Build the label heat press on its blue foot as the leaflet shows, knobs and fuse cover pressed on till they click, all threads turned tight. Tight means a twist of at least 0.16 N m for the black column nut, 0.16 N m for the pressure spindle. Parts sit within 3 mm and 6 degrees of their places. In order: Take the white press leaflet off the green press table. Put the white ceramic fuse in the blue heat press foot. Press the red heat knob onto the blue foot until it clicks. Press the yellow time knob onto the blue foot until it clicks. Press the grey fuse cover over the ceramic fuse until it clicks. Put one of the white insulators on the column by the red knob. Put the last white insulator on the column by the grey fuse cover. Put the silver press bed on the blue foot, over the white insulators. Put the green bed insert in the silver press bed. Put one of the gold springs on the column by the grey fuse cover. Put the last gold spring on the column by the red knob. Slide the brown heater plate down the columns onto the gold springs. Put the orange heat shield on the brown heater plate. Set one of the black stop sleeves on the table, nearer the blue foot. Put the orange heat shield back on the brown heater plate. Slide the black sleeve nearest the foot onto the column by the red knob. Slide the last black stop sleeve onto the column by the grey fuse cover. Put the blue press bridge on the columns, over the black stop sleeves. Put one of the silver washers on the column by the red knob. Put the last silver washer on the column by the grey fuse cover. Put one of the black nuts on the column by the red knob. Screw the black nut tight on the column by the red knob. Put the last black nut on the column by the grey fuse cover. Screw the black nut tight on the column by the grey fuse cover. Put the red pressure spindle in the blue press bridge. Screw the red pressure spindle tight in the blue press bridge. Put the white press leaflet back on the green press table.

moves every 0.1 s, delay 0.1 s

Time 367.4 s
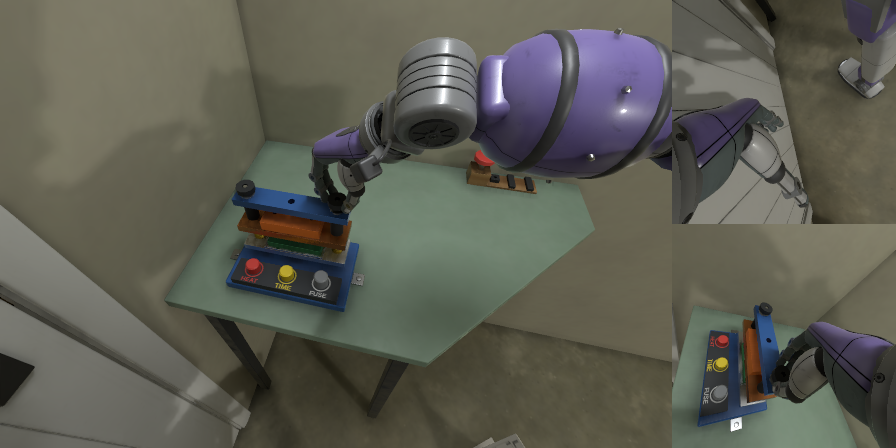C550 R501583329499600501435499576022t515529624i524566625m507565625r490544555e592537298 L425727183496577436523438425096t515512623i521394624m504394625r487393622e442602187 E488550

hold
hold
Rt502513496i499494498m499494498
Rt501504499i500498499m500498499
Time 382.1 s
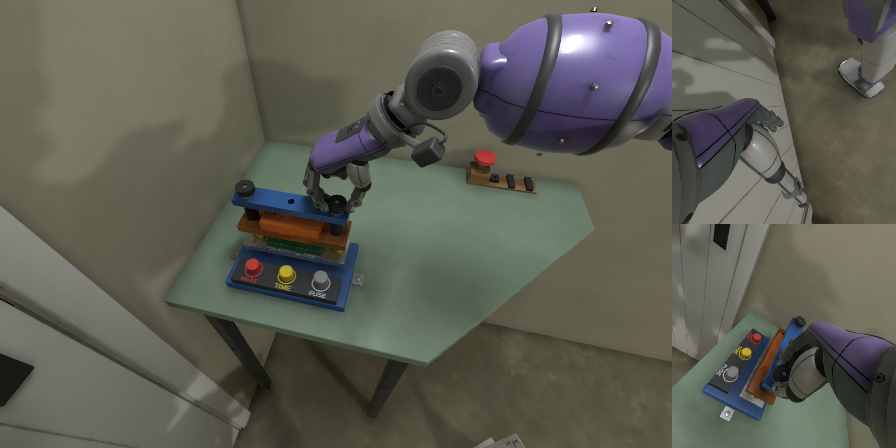C550 R501585329500600500403500523021t515529624i523565625m506565624r490540563e593534297 L425727183496576436523438425096t515512623i521394624m504394625r487393622e441602187 E488550

hold
R499499501500501500500t507539480r500500497
R499499501500508500500
R499500501500516500500t508538481i498480493m501482492r500501497
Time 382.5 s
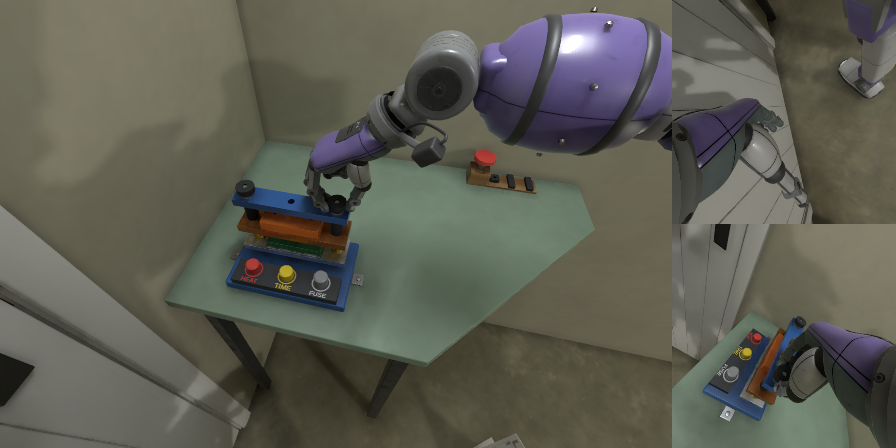C550 R501585329501600499403501525020t513530624i523565625m504565624r490540560e593534297 L425727183496576436523438425096t515512623i521394624m504394625r487393622e441602187 E488550

R499500501501520500500
R499499501501520500500t509537482i498482493m500483492r500501498
R500499502500521500500t509537483i498484494r500501499
R500500502500521500500t507535485i498485495m499483493r500501499
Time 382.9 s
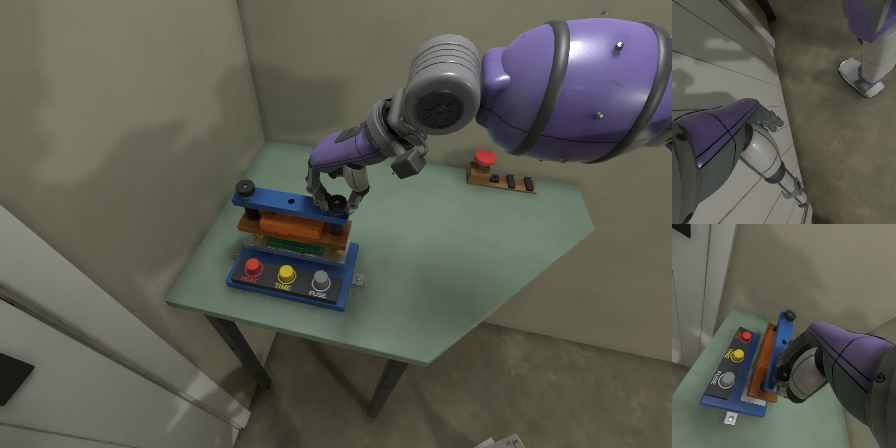C550 R501585329500600500411501546020t513530624i523563625m506565625r490541557e594533297 L425727183496576436523438425096t515512623i521394624m504394625r487393622e441602187 E488550

R500499503501521500500t508534485i498486495r500501499
R501499503501521500500e494497504
R501500503500521500500t510532486i498488495m500483492
R501500503500521500500t510531487i498489496m500484493
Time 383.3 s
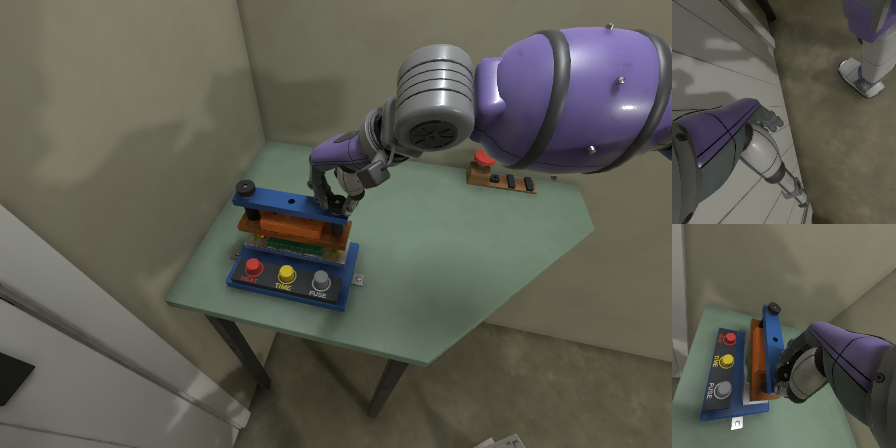C550 R500585329500600500431500572019t511530624i524562624m506566625r490543556e592533299 L425727183496577436523438425096t515512623i521394624m504394625r487393622e442602187 E488550

R502499503500521500500t511530488
R502499503501520500500m498483493
R502500503501514500500
Rt513530487
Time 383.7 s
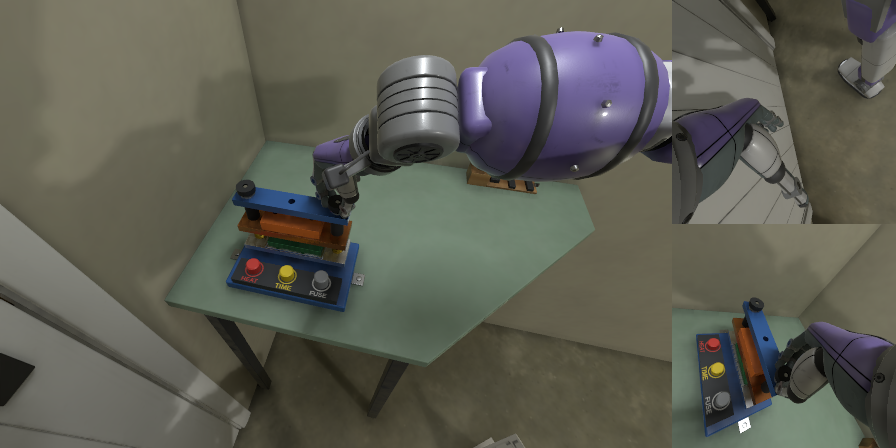C550 R500585329499600500452500588019t510530624i524561624m507567625r490543556e588535301 L425727183496576436523438425096t515512623i521394624m504394625r487393622e442602187 E488550

hold
R503499504500502499500
Rt514532486m498481491
Rt515533485i497489496
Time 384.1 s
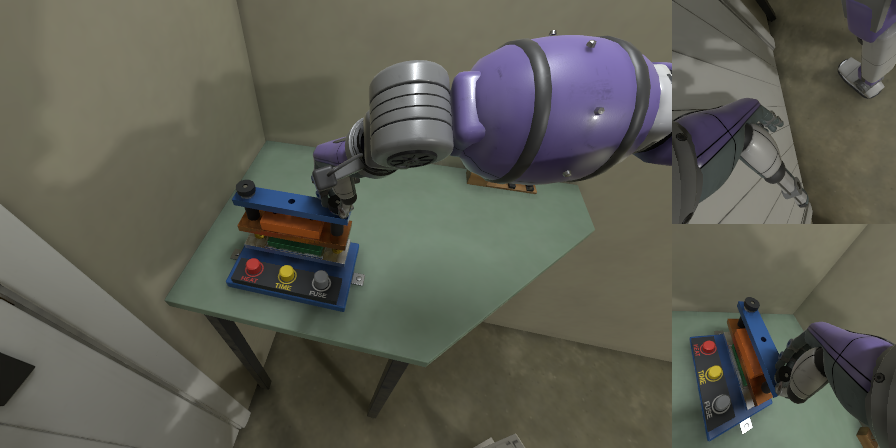C550 R500585329500600500454500589019t511530623i524561624m507567625r490543556e588534301 L425727183496576436523438425096t515512623i521394624m504394625r487393622e442602187 E488550

Rt512526490i498492497m499485494
R503500503t504509498i499497499m500495499
Rt499500500i500501500m501500500
Rt499499500i500501500m500501500
Rt500499500i500502500m500502500
Rt500498500i500502500m500502500
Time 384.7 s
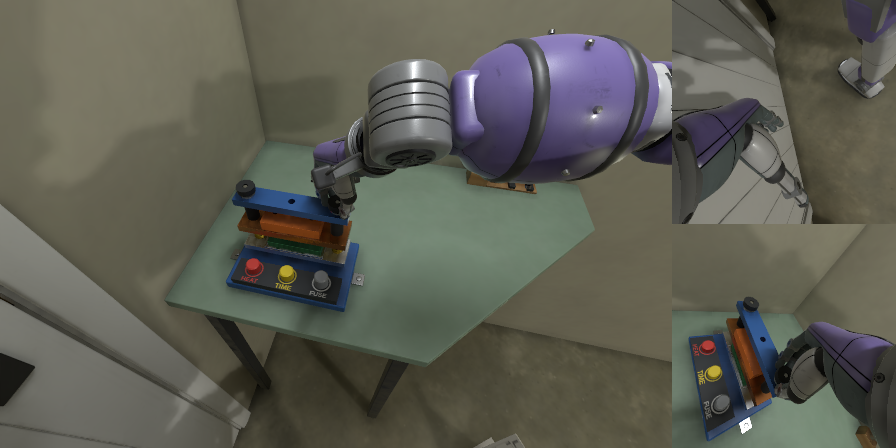C550 R500585329500600500455500589024t510527624i524563625m507569625r490543556e588534301 L425727183496576436523438425096t515512623i521394624m504394625r487393622e442602187 E488550

Rt501494500i500506500m500505500r500499502
Rt503487500i500513501m499510500r500499505
Rt503485500i500521500m499514500r500498506
Rt503487500i499516500m499513500r500498506
